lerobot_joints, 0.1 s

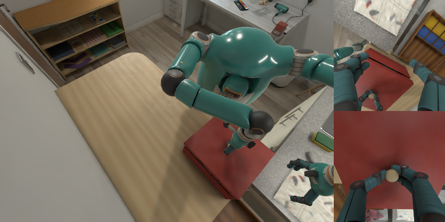R joints 105 37 -75 92 -81 91 110, 442 -7 147, 4 -1 -100, -84 54 -4, 7, tips 0 -12 143, 12 11 144, -12 14 144. L joints 117 55 -97 74 -63 90 32, 535 198 213, -1 1 -100, 99 -13 -1, 91, tips 0 55 145, 12 -53 147, -12 -53 147. Torso joints 485. Base. Camera 692 -230 799, -48 -11 -87, -24 97 1
{"right_j1.pos": 104.8, "right_j2.pos": 36.8, "right_j3.pos": -74.5, "right_j4.pos": 91.9, "right_j5.pos": -80.6, "right_j6.pos": 91.3, "right_j7.pos": 110.1, "right_grip.pos": 6, "right_thumb_x.pos": 0.0, "right_thumb_y.pos": -11.9, "right_thumb_z.pos": 143.3, "right_index_x.pos": 11.5, "right_index_y.pos": 11.0, "right_index_z.pos": 144.1, "right_middle_x.pos": -11.5, "right_middle_y.pos": 13.6, "right_middle_z.pos": 144.3, "left_j1.pos": 117.1, "left_j2.pos": 55.0, "left_j3.pos": -96.7, "left_j4.pos": 73.7, "left_j5.pos": -63.2, "left_j6.pos": 89.6, "left_j7.pos": 32.1, "left_grip.pos": 72, "left_thumb_x.pos": 0.0, "left_thumb_y.pos": 54.5, "left_thumb_z.pos": 145.4, "left_index_x.pos": 11.5, "left_index_y.pos": -53.1, "left_index_z.pos": 147.0, "left_middle_x.pos": -11.5, "left_middle_y.pos": -53.2, "left_middle_z.pos": 147.0, "t1.pos": 484.7, "forward.pos": 0.0, "left.pos": 0.0, "turn_left.pos": 0.0}

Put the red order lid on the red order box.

{"right_j1.pos": 104.5, "right_j2.pos": 37.1, "right_j3.pos": -74.4, "right_j4.pos": 91.9, "right_j5.pos": -80.8, "right_j6.pos": 90.8, "right_j7.pos": 109.8, "right_grip.pos": 0, "right_thumb_x.pos": 0.0, "right_thumb_y.pos": 5.4, "right_thumb_z.pos": 135.1, "right_index_x.pos": 11.5, "right_index_y.pos": -2.8, "right_index_z.pos": 138.0, "right_middle_x.pos": -11.5, "right_middle_y.pos": -3.0, "right_middle_z.pos": 138.2, "left_j1.pos": 117.0, "left_j2.pos": 55.0, "left_j3.pos": -96.7, "left_j4.pos": 73.6, "left_j5.pos": -63.2, "left_j6.pos": 89.6, "left_j7.pos": 32.1, "left_grip.pos": 72, "left_thumb_x.pos": 0.0, "left_thumb_y.pos": 54.4, "left_thumb_z.pos": 145.4, "left_index_x.pos": 11.5, "left_index_y.pos": -52.8, "left_index_z.pos": 147.0, "left_middle_x.pos": -11.5, "left_middle_y.pos": -52.9, "left_middle_z.pos": 147.0, "t1.pos": 484.8, "forward.pos": 0.0, "left.pos": 0.0, "turn_left.pos": 0.0}
